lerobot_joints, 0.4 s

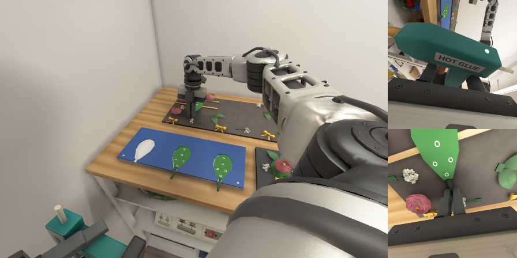R joints 88 54 -102 50 -75 81 58, 514 -467 881, -4 12 -99, -90 -44 -1, 6. L joints -4 21 -19 136 84 -69 -138, 265 -16 979, 0 -98 -17, 0 -17 98, 53. Torso joints 402. Base. Head -46 40. Camera 100 -61 1284, 54 -55 -64, -71 -70 0
{"right_j1.pos": 87.6, "right_j2.pos": 53.6, "right_j3.pos": -102.0, "right_j4.pos": 50.0, "right_j5.pos": -75.5, "right_j6.pos": 81.5, "right_j7.pos": 58.1, "right_grip.pos": 5, "left_j1.pos": -3.6, "left_j2.pos": 20.8, "left_j3.pos": -18.7, "left_j4.pos": 135.5, "left_j5.pos": 83.8, "left_j6.pos": -68.8, "left_j7.pos": -138.4, "left_grip.pos": 48, "t1.pos": 401.7, "forward.pos": 0.0, "left.pos": 0.0, "turn_left.pos": 0.0, "pan.pos": -45.6, "tilt.pos": 40.1}

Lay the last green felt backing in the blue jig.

{"right_j1.pos": 88.4, "right_j2.pos": 53.9, "right_j3.pos": -102.0, "right_j4.pos": 50.4, "right_j5.pos": -75.6, "right_j6.pos": 82.1, "right_j7.pos": 58.3, "right_grip.pos": 3, "left_j1.pos": -3.6, "left_j2.pos": 20.8, "left_j3.pos": -18.7, "left_j4.pos": 135.6, "left_j5.pos": 83.9, "left_j6.pos": -68.8, "left_j7.pos": -138.3, "left_grip.pos": 46, "t1.pos": 401.9, "forward.pos": 0.0, "left.pos": 0.0, "turn_left.pos": 0.0, "pan.pos": -45.6, "tilt.pos": 40.1}
